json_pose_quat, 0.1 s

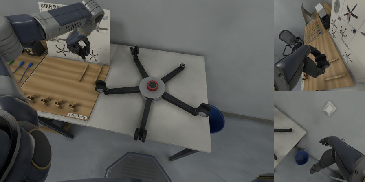R 463 -427 384, 0 0 -100, 100 0 0, 96, tips 15 -12 123, 21 106 124, 4 106 125, -13 107 122, -28 104 102. L 582 367 171, 0 0 -100, 11 -99 0, 41, tips 15 -18 124, 24 -74 125, 6 -74 126, -10 -42 56, -22 -41 51. Base. Head 9 58. Camera 102 10 641, 52 8 -85, 16 -99 0
{"right": {"position": [0.463, -0.427, 0.384], "rotation": [0.001, 0.707, 0.707, -0.002], "gripper": 0.096, "thumb": [0.015, -0.012, 0.123], "index": [0.021, 0.106, 0.124], "middle": [0.004, 0.106, 0.125], "ring": [-0.013, 0.107, 0.122], "little": [-0.028, 0.104, 0.102]}, "left": {"position": [0.582, 0.367, 0.171], "rotation": [0.000, -0.998, -0.055, 0.001], "gripper": 0.041, "thumb": [0.015, -0.018, 0.124], "index": [0.024, -0.074, 0.125], "middle": [0.006, -0.074, 0.126], "ring": [-0.010, -0.042, 0.056], "little": [-0.022, -0.041, 0.051]}, "base": [0.000, 0.000, 0.000], "head": [0.158, 1.012]}

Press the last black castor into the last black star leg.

{"right": {"position": [0.463, -0.426, 0.384]}, "left": {"gripper": 0.026, "thumb": [0.019, -0.060, 0.109], "index": [0.021, -0.051, 0.119], "middle": [0.005, -0.051, 0.117], "ring": [-0.011, -0.042, 0.056], "little": [-0.021, -0.041, 0.051]}, "base": [0.005, 0.002, -0.107]}
